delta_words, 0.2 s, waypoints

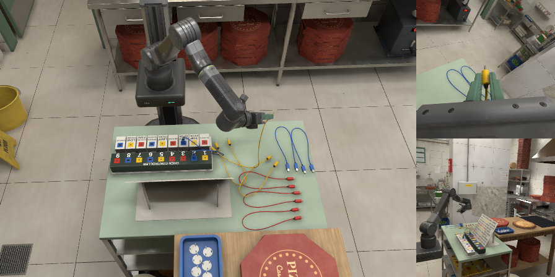R 246 1259 1015, 82 41 41, 58 -61 -55, 14. Base. Camera 1536, -1 81 58, 100 1 0

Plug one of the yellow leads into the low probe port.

R right 4 up 39 near 12 tipnear 3 cw 5 tipright 4 close 14 B500500500
